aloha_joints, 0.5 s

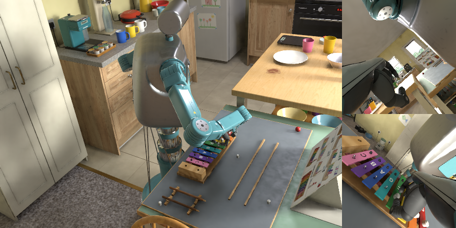R joints 29 67 -47 117 98 -91 -105, 248 -292 55, -2 1 -100, -82 57 3, 11, tips 18 28 106, 18 65 108, 6 44 72. L joints -59 5 55 127 139 -76 -98, 159 321 182, 59 -49 -64, -49 41 -76, 19, tips 16 -23 106, 17 -71 108, 7 -44 74. Torso joints 327. Base. Camera 46 -1584 1098, -1 84 -54, 99 -5 -9
[-1.021, 0.086, 0.952, 2.222, 2.421, -1.332, -1.702, 0.20, 0.016, -0.023, 0.106, 0.017, -0.071, 0.108, 0.007, -0.044, 0.074, 0.502, 1.163, -0.822, 2.043, 1.702, -1.582, -1.832, 0.12, 0.018, 0.028, 0.106, 0.018, 0.065, 0.108, 0.006, 0.044, 0.072, 0.327, 0.000, 0.000, 0.000]

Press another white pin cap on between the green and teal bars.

[-1.021, 0.087, 0.952, 2.222, 2.420, -1.331, -1.701, 0.20, 0.016, -0.023, 0.106, 0.017, -0.071, 0.108, 0.007, -0.044, 0.074, 0.492, 1.180, -0.817, 2.066, 1.692, -1.562, -1.831, 0.04, 0.018, 0.033, 0.106, 0.019, 0.060, 0.108, 0.006, 0.044, 0.074, 0.327, 0.000, 0.000, 0.000]
